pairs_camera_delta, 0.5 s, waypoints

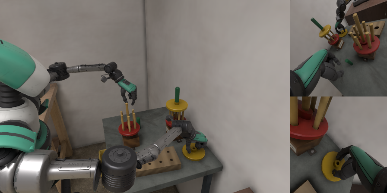R 236 253 888, 5 87 49, 84 -30 45, 41, tips 15 19 125, 23 74 126, 6 75 125, -10 40 66, -21 39 59. L -88 36 1035, 4 88 48, -92 -15 35, 10, tips 15 -29 125, 15 -64 125, 6 -44 74, -10 -41 66, -21 -39 60. Base. Camera 687, -4 -88 -48

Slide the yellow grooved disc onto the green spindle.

R: position x=+0 y=+1 z=+1 grip=-18 thumb thumb_x=+0 thumb_y=+9 thumb_z=+0 index index_x=+0 index_y=-11 index_z=+0 middle middle_x=+0 middle_y=-9 middle_z=+0 ring ring_x=+0 ring_y=+0 ring_z=+0 little little_x=+0 little_y=+0 little_z=-1 | L: position x=+0 y=+0 z=+0 grip=-1 thumb thumb_x=+0 thumb_y=-1 thumb_z=+0 index index_x=+0 index_y=+0 index_z=+0 middle middle_x=+0 middle_y=+0 middle_z=+0 little little_x=+0 little_y=+0 little_z=+0 | base forward=+0 left=+0 turn_left=+0.0
